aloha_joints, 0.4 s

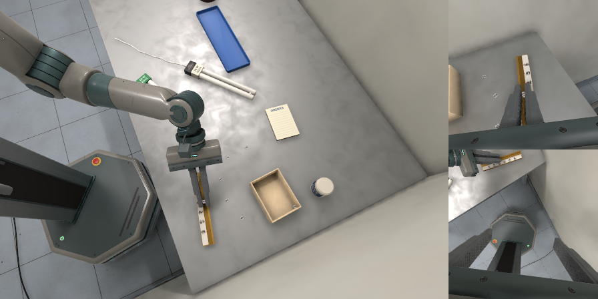R joints 136 2 -140 142 95 -28 115, 354 -75 359, 0 0 -100, 0 -100 0, 128. L joints 10 3 -3 85 45 -75 114, 597 81 29, 30 -65 -70, -91 -42 0, 8. Torso joints 930. Camera 665 14 684, -7 32 -94, 97 24 1
[0.183, 0.054, -0.048, 1.492, 0.778, -1.314, 1.984, 0.06, 2.372, 0.032, -2.449, 2.471, 1.650, -0.484, 2.003, 1.00, 0.930]

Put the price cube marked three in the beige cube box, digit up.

[0.192, 0.055, -0.046, 1.533, 0.768, -1.347, 2.025, 0.00, 2.372, 0.032, -2.449, 2.471, 1.650, -0.484, 2.003, 1.00, 0.930]
